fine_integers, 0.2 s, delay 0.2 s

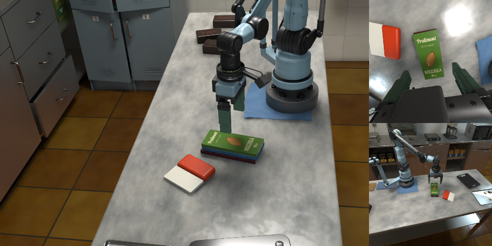R 269 128 1014, 1 0 -100, -73 -68 0, 94. Camera 739 1073 1757, -27 -77 -58, -91 40 -9
26945,12831,101436,-28786,12522,-89,9400

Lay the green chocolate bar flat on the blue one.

26930,12824,102788,-28785,12524,-98,9400
